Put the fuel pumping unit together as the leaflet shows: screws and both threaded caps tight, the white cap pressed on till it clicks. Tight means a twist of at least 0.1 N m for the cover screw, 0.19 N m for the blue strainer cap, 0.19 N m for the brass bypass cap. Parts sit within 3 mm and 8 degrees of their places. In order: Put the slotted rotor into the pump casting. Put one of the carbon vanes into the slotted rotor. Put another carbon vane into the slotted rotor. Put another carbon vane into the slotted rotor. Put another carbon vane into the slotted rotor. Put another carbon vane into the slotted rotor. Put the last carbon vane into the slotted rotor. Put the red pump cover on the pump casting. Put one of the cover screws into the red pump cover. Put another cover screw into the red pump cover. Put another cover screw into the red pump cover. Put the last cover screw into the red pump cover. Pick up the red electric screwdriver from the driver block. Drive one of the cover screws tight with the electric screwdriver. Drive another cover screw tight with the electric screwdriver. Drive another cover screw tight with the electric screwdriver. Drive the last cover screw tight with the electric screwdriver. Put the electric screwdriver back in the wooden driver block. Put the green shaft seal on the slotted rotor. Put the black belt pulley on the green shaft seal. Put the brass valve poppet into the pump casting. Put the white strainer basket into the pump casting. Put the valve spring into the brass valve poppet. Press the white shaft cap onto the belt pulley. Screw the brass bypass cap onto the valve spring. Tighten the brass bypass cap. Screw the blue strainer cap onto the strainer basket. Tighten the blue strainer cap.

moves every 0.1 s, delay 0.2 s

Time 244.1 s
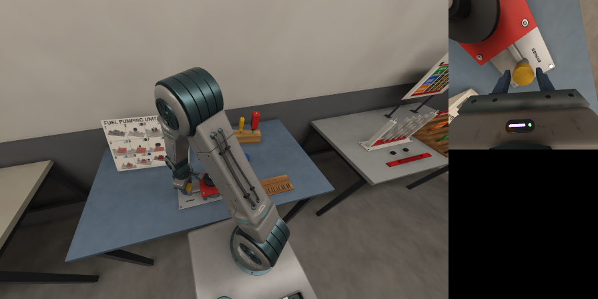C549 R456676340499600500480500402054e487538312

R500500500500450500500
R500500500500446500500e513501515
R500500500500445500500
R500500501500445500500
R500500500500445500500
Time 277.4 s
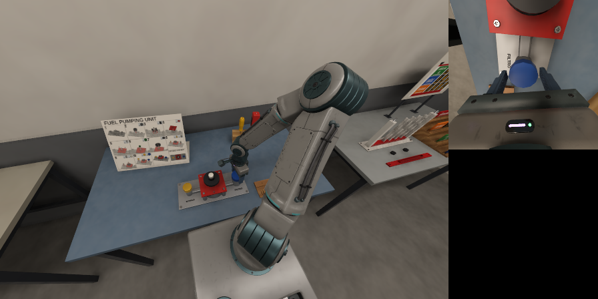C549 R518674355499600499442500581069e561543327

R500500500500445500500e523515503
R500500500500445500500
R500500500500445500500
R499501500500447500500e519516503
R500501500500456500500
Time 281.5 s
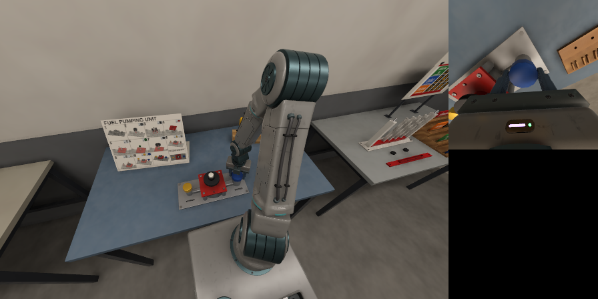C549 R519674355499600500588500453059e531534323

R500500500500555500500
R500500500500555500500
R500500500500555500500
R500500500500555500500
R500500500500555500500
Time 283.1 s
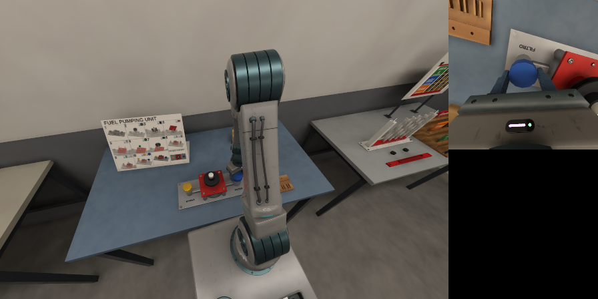C549 R519674356500600500416500445073e515534322

hold
hold
R501487500
R501473500
R500462499
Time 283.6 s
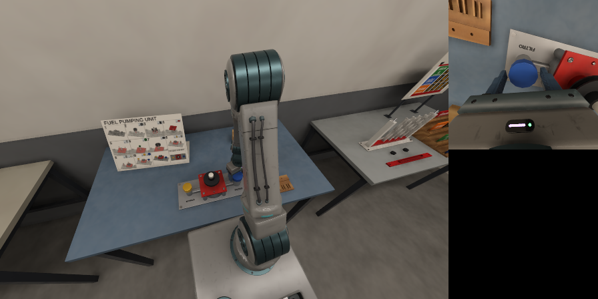C549 R519672356500600500416500446072e515533319

R499457500
R500457500
R501460500
R500468500
R500478500
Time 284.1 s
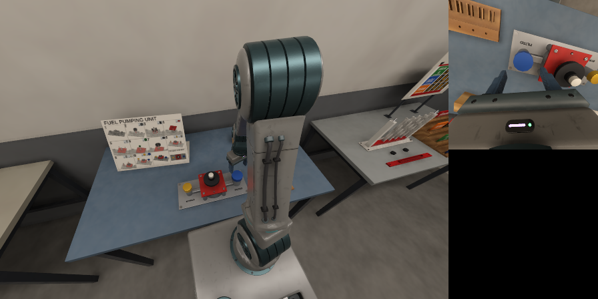C549 R519650356500600501416500446072e520524298

R500489500
hold
hold
hold
hold
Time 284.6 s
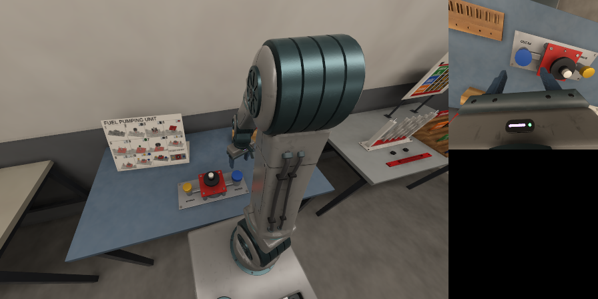C549 R519644356500600500416500446072e522523293

hold
hold
hold
hold
hold
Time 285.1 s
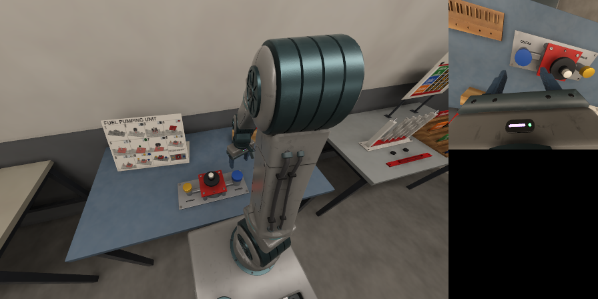C549 R519644356500600500416500446072e522523293

hold
hold
hold
hold
hold
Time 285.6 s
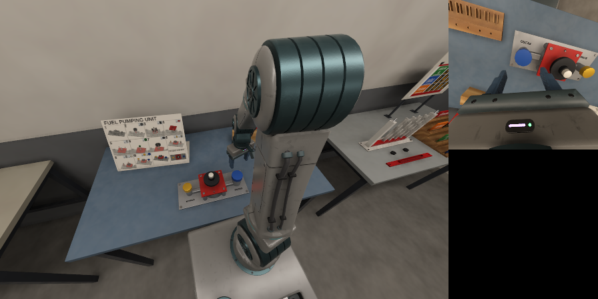C549 R519644356500600500416500446072e522523293

done
